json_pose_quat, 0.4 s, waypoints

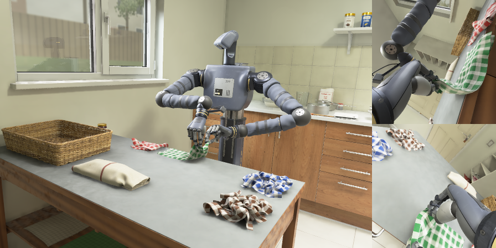R 568 61 89, 3 4 -100, 100 6 3, 0, tips 16 34 123, 23 45 124, 6 44 124, -10 43 56, -22 42 51. L 466 65 87, 85 -18 -50, -27 67 -69, 0, tips 14 -39 125, 25 -50 126, 7 -50 126, -10 -43 56, -22 -41 51. Base. Camera 1751 604 463, -87 -45 -21, -47 88 4
{"right": {"position": [0.568, 0.061, 0.089], "rotation": [0.002, -0.686, -0.727, -0.024], "gripper": 0.000, "thumb": [0.016, 0.034, 0.123], "index": [0.023, 0.045, 0.124], "middle": [0.006, 0.044, 0.124], "ring": [-0.010, 0.043, 0.056], "little": [-0.022, 0.042, 0.051]}, "left": {"position": [0.466, 0.065, 0.087], "rotation": [0.421, -0.306, 0.811, -0.268], "gripper": 0.000, "thumb": [0.014, -0.039, 0.125], "index": [0.025, -0.050, 0.126], "middle": [0.007, -0.050, 0.126], "ring": [-0.010, -0.043, 0.056], "little": [-0.022, -0.041, 0.051]}, "base": [0.000, 0.000, 0.000]}

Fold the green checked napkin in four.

{"right": {"position": [0.566, 0.025, 0.118], "rotation": [0.027, -0.686, -0.726, -0.049], "thumb": [0.020, 0.068, 0.106], "index": [0.017, 0.029, 0.115], "middle": [0.004, 0.029, 0.114], "little": [-0.021, 0.041, 0.051]}, "left": {"position": [0.461, 0.031, 0.115], "rotation": [0.473, -0.238, 0.835, -0.152], "thumb": [0.020, -0.080, 0.102], "index": [0.017, -0.030, 0.115], "middle": [0.004, -0.030, 0.113], "little": [-0.021, -0.041, 0.051]}}
